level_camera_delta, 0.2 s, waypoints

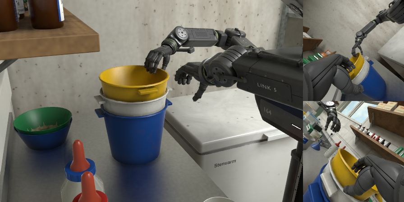R 20 317 1033, -29 86 -43, -45 -52 -73, 47, tips 13 9 104, 18 69 105, 4 69 106, -10 70 102, -23 72 92. L 108 279 759, -23 88 42, 30 48 -83, 48, tips 12 -9 104, 17 -70 105, 3 -69 105, -11 -70 103, -23 -71 92. Camera 607, 0 38 92, 100 0 0

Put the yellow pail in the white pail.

R502489502500500500501t500500500i500500500m500500500r500500500l500500500 L500500500500500500499t500500500i500499501m500500500r500500500l500500500
